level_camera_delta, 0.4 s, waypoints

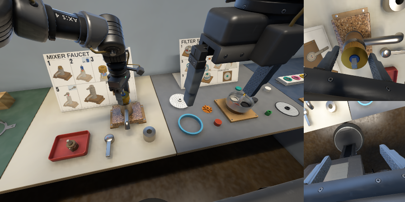R 122 148 166, 0 100 0, 98 0 20, 110. L -128 392 417, 0 100 -1, -20 -1 -98, 67. Base. Camera 540, 0 71 70, 100 0 0

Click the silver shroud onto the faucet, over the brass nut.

R500500500 L504445495501497500515 B500500500
